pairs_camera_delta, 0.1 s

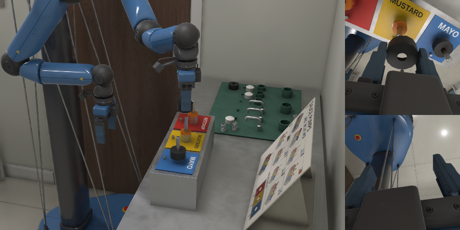R -236 64 1655, 0 88 47, -25 46 -85, 94. L 41 -38 1462, 0 88 48, 5 48 -88, 49. Base. Camera 925, 1 -88 -47

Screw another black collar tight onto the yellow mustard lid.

R: position x=+2 y=-4 z=+4 rotation rx=-0.4 ry=+0.0 rz=+0.2 | L: position x=+3 y=-5 z=+6 rotation rx=-0.5 ry=-0.1 rz=+0.1 grip=-10 | base forward=+0 left=+1 turn_left=+0.0
